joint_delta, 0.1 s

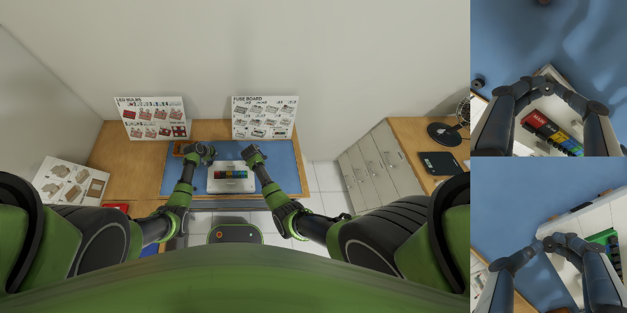R joints -21 8 71 -31 -51 -126, 539 -96 91, -1 1 -100, -94 33 2, 13, tips 0 -16 143, 12 14 145, -12 15 146. L joints -3 6 74 33 -55 122, 536 149 92, -1 1 -100, 67 -74 -2, 13, tips 0 16 143, 12 -13 145, -12 -15 145. Torso joints 841. Base. Head 0 63. Camera 100 -1 1027, 45 0 -89, 0 -100 0

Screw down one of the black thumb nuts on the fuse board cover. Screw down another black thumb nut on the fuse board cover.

R468561421400278868487t500527485i500478490m500476488 L530561423583274147487t500470483i500524488m500526487 B500500500 E500500
